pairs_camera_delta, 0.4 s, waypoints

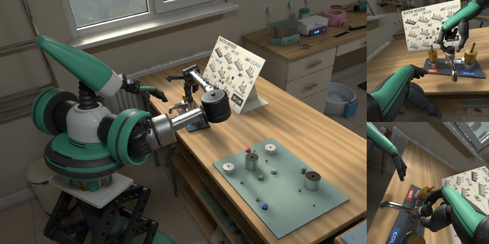R 30 -120 1567, 9 81 57, -8 -57 82, 34, tips 15 22 124, 24 71 125, 7 72 125, -10 41 65, -22 40 58. L -134 -87 1614, 45 86 26, -69 51 -51, 96, tips 15 12 123, 21 -106 124, 4 -106 125, -13 -107 122, -28 -104 102. Base. Camera 927, -10 -81 -58

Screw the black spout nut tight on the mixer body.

R: position x=+3 y=-2 z=+1 rotation rx=-4.1 ry=-37.8 rz=-26.4 grip=+1 thumb thumb_x=-1 thumb_y=-1 thumb_z=+0 middle middle_x=+0 middle_y=+0 middle_z=+0 ring ring_x=+0 ring_y=-1 ring_z=+1 little little_x=+0 little_y=+0 little_z=+2 | L: position x=+0 y=+0 z=+0 | base forward=+0 left=+0 turn_left=+0.0
